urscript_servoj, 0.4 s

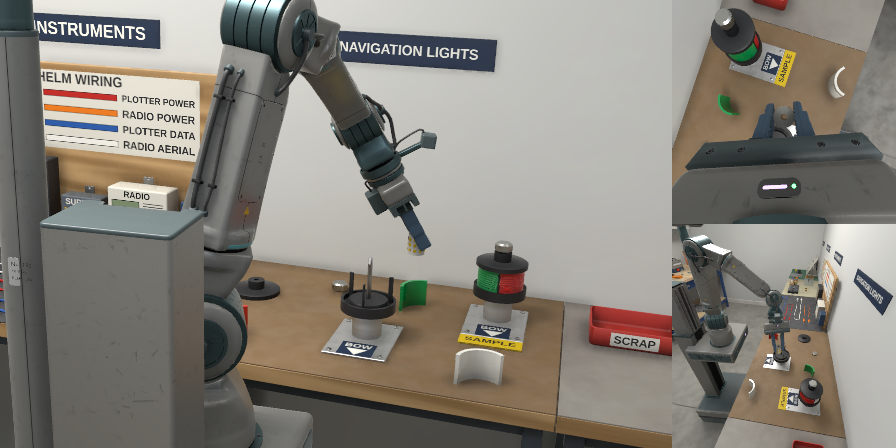R joints 69 10 54 118 -47 47 -95, 463 -237 190, 17 -48 -86, -95 -32 0, 26. Torso joints 502. Camera -878 -347 601, 94 18 -28, 20 -98 4
servoj([1.1966, 0.1670, 0.9374, 2.0584, -0.8168, 0.8246, -1.6563])
rq_move(194)
set_torso([0.502])

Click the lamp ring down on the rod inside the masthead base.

servoj([1.0614, 0.1067, 1.0251, 2.1001, -0.7558, 0.8410, -1.6404])
rq_move(252)
